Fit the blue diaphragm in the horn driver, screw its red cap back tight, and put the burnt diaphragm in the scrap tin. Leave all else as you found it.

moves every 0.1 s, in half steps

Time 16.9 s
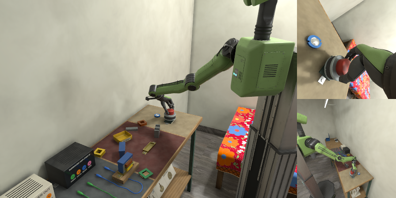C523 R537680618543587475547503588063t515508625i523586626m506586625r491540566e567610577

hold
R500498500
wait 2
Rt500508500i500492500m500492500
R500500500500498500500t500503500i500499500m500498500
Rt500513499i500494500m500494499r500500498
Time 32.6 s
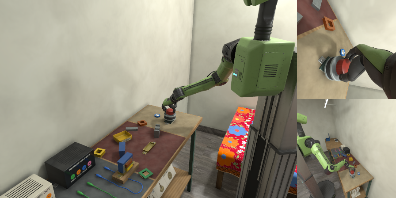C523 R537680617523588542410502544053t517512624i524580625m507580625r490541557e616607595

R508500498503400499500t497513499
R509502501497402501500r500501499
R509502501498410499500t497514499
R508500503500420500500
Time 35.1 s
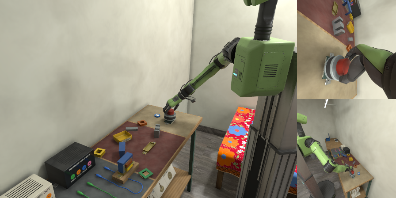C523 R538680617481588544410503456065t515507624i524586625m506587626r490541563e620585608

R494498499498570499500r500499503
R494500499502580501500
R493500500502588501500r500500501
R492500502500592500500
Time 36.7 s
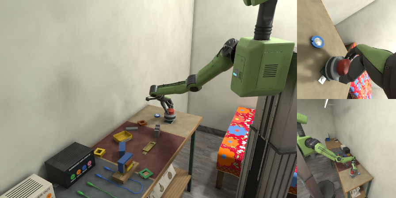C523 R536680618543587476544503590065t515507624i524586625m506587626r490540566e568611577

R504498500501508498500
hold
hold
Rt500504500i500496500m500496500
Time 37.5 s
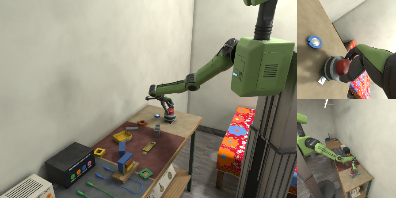C523 R537680618543587476546503589056t515510624i524582626m506582626r490540566e568611577

R499500497501478503500t501514499i499494500m500494499r500500498
R499500497501460506500t501525496i499489498m500490497r500500497
R499498497504444509500t501528495i499486498m500487497
R501498494501428510500i499486498m500487497r500500497
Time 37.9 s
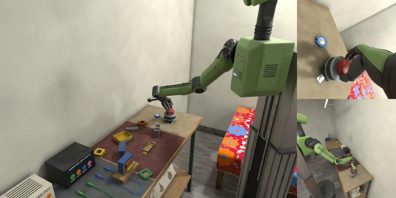C523 R537680618544589489518503598052t516513624i524579625m506580625r490540564e581616579

R501498494500416507500t501524496i499489499m500489498r500500497
R501498494500410504500t500520497i499490499m500491498
R501500494500408500500t499518498i499492499m500492499r500500497
R503500492502406497500t498515498i499493499m500493499
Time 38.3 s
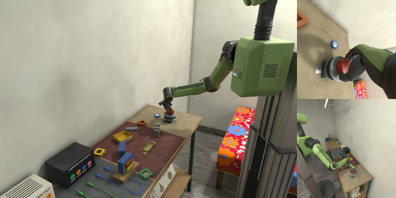C523 R537680618539591517454503589052t516512625i524579625m507579625r490540560e602616586

R503500492506406494500t498514498i499494499m500494499r500501497
R504500493506408494500t498512499m500494499
R506502494507408497500t497511499r500501498
R508500495506412499500i499494500m500495499r500501498
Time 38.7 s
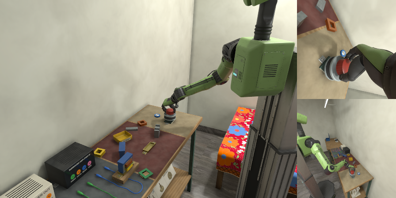C523 R537680617520588543408502539053t516512625i524580625m507580626r490541558e617606596

R508500498503418499500
R507500500497422501500t498512499m500494499r500501499
R509500501496424500500
R508500503498426499500
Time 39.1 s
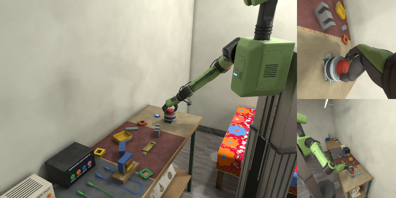C523 R537680617493588547402503480053t515512624i524580626m507580626r490542556e621589606

R508500503503432502500
R508500503509438505500
R508500503512444507500
R508502503516446512500
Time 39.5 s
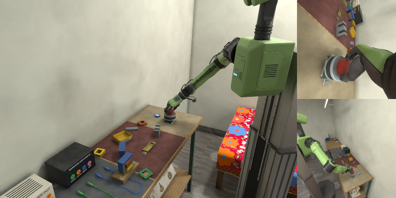C523 R538680617468585542423502437053t515512625i524580626m507580626r490542556e620584608

R508504503517450518500
R507504504517456522500
R505502503517464522500
R503502502512480515500
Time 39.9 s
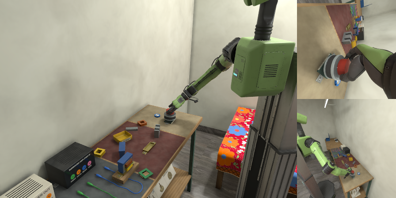C523 R538680617442573537448502415053t515512625i524580626m507580626r490542556e622589606

R501500503504494505500
R499500502
hold
Rt499509499i499495499m500495499r500501500
Rt500503500i500498500m500498500r500501500
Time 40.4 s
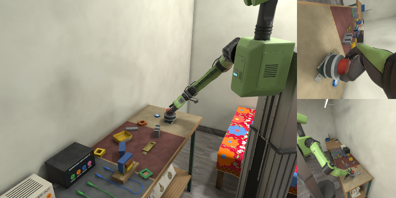C523 R539680617440571537450502413053t515512625i524581625m507581626r490543556e623590605

R499500502499502497500t500499500i500501500m500501500r500499500
R497498501495510492500t500498500i500502500m500502500r500499500
R496498500492518486500t500497500i500503500m500503500
R494498499487528483500t500495500i500504500m500504500
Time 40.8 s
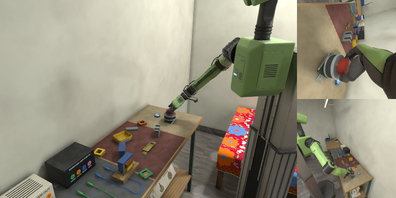C523 R538680617449577539442503419059t515510625i524584626m507584626r490542556e622587606

R494498499484538481500t500496500i500504500m500505500r500499504
R492498497484546483500m500503499r500499505
R492498497485550486500r500500507
R494498499487554490500i499500500r500499506
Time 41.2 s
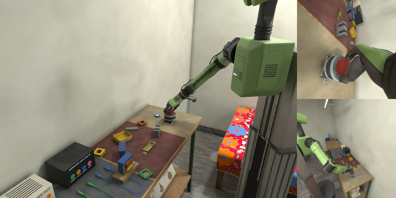C523 R538680617473586543417502444065t515507625i524587625m507587625r490541562e620584608

R494498499490558494500r500499505
R494498499495564497500
R494498499500572500500m499500500
R494500499502578501500
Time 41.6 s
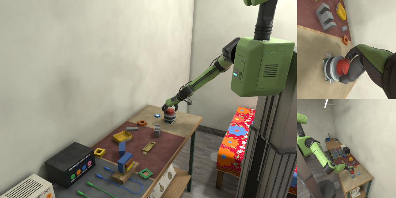C523 R538680617498588547400502492065t515506625i523587626m506587625r490540566e621590606

R493500500503580499500
R492500502501580498500
R492500505497582501500
R493498507494586501500
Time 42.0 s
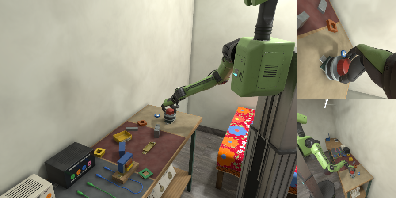C523 R537680617525589538415502552065t515506625i523587626m506587625r490540566e616607595

R495496509495590504500
R498496511495592504500
R500498512498594503500
R501498510500594500500
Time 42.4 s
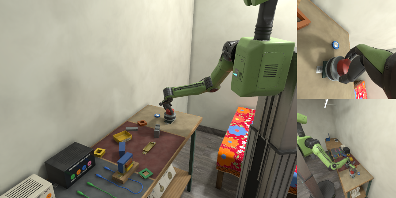C523 R537680617540591510469503595065t515506625i523587626m506587625r490540566e600617585

R501498510502592497500
R501498510503586492500
R504498509500576488500
R503498507499562490500
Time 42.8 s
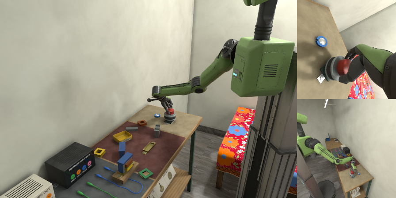C523 R536680618544588483530503595065t515506625i523587626m506587625r490540566e578615578

R504498505498548492500
R505498503499528494500
hold
hold
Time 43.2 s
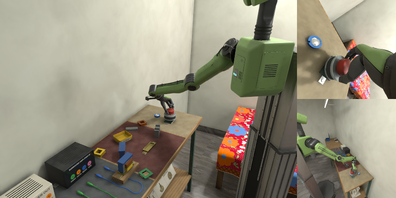C523 R537680618543587475547503588065t515506625i523587626m506587625r490540566e567610577

R502500501500500500500
hold
hold
Rt500503500i500497500m500497500
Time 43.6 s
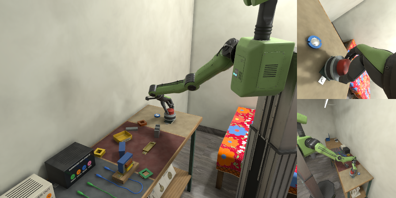C523 R537680618543587474547503588065t515506625i523587626m506587625r490540566e567610577

Rt500504500i500496500m500495500
R500498500502498501500t500504500i500496500
R500498500502496501500t500504500i500495500m500495500
R501500498502488501500t500504500i500495500m500495500
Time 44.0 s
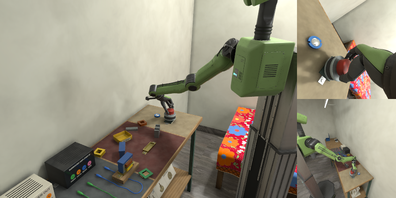C523 R537680618543587476545502589056t515510625i523581626m506581625r490540566e568611577

R499500497501474503500t499500500i501500500m501500500
R499500497502454508500t500508499i500498499m500497499r500500499
R500500496503436511500t501519498i499492499m500493498r500500497
R504500493499420509500t501529495i499487498m500488497
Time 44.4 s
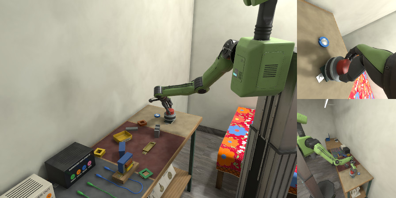C523 R537680618543590495507503600053t517512624i524580625m506580625r490540564e582617579

R503500492499410506500t500526496i499489499r500500497
R503500492499404502500i499488499m500488498r500500497
R503500492501402498500t499522497i499489499m500490498
R504500493505400496500t498519497i499490499m500491498r500500497
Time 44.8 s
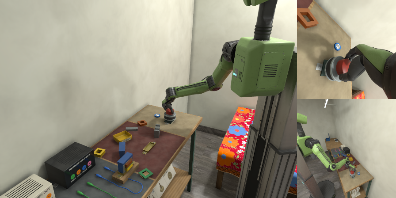C523 R537680617535590525439502579052t517512625i524579625m506579625r490540561e605615587

R506502494506400494500t498517498i499492499m500492499r500501497
R508502495508402495500t497515498i499493499m500493499
R509502496507402497500t497514498r500501498
R510502499503402499500t497512499m500493499r500501498
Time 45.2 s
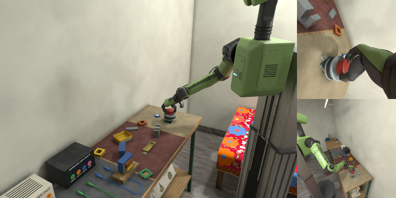C523 R537680617510588547401502517053t517512624i524580625m507580625r490541558e619602598

R509502501498402499500i499493500
R508502503498410499500t497512499i499494500m500494499r500501499
R510502504500420500500r500501499
R509502505505430503500
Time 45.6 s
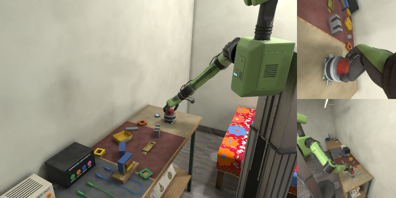C523 R538680616483588545408502460053t515511625i524579625m507579625r490542556e620586607

R509502505512438507500
R507502504516442512500
R509502505520444517500
R507504507520450522500t500514499
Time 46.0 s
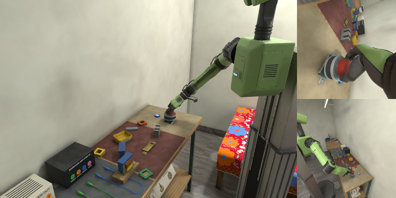C523 R538680616452578539439502421053t515511624i524579625m507580626r490543556e621586607

R506504506517460525500
R504502505511478516500
hold
hold
hold
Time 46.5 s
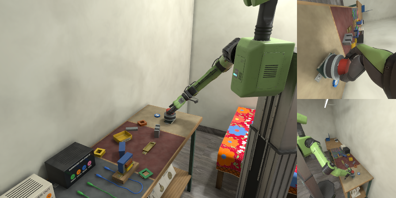C523 R538680617440571536450502413053t515512625i524580626m507580626r490543556e623590606

Rt501509499i500495499m500494498
R499498502501502498500t500503500i500498500m500498500
R497498501497510493500t500499500i500501500m500501500
R496498500491518488500t499498500i500502500m500502500
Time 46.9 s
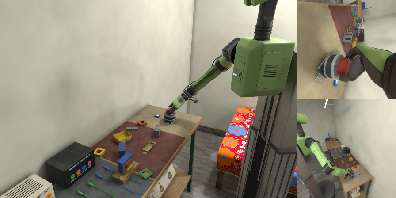C523 R538680617444574538446502416056t515511625i524582626m507581626r490543556e622589606

R496498500487528483500t499497500i500503500m500503500
R494498499486538482500t500496500i500504500m500504500
R492496497486544484500i499504500m500505500r500498504
R495496497485546486500r500497506
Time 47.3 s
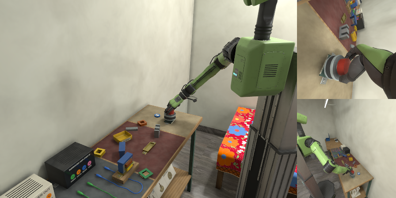C523 R538680617466584542424503435064t515507625i524586625m507586626r490542558e620585608

R494498499487552490500r500497507
R494500499490556494500r500499506
R494500499493562496500m499500500r500500504
R494498499498570499500r500501503
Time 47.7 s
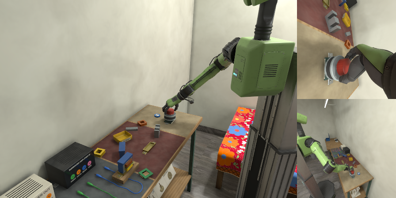C523 R538680617490588546403503474065t515507625i523587625m506587626r490540565e620587607

R493498500502580501500
R492500502502588501500r500500501
R492500502500592500500
R491498504497592501500
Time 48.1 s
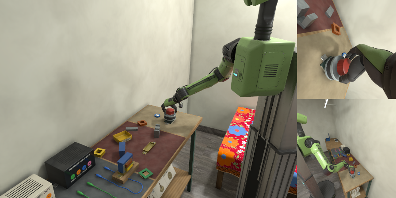C523 R537680617520588542408502539065t515506625i523587625m506587626r490540566e619603597

R493498507494592501500
R496498510493592503500
R498496511495592504500
R498496511498590503500
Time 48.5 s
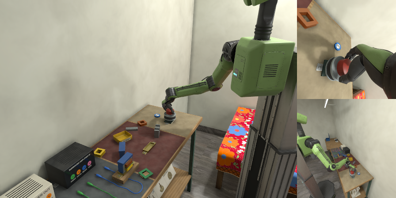C523 R537680617538591516455503589065t515506625i523587625m506587626r490540566e604616587

R501498510500590500500
R503498511500590496500
R501498510501584491500
R502498508499574490500
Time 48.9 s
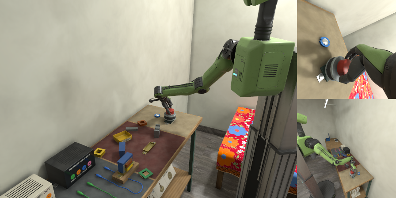C523 R536680618544589488519503598065t515506625i523587625m506587626r490540566e583617579

R503500507499562490500
R505500503498548492500
R506498501499526494500
hold
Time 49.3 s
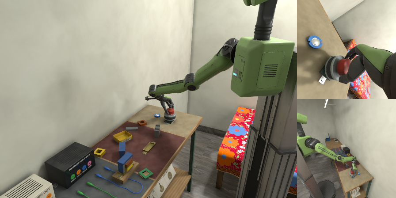C523 R537680618543587474547503588065t515506625i523587625m506587626r490540566e567610576

hold
hold
Rt500503500i500496500m500496500
R500500500502498501500t500504500i500495500m500495500
